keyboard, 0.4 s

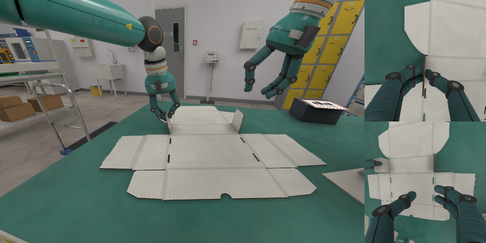R 194 71 339, -23 95 20, 97 22 7, 36, tips 0 -27 145, 12 26 146, -12 26 147. L -50 179 426, 13 97 21, 99 -14 2, 0, tips 0 5 145, 12 -9 146, -12 -9 146. Base. Head 0 26. Camera 240, 0 43 90, 100 0 0

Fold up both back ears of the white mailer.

R> a26 f16 s13 e1 j3 L> a47 r1 w33 e3
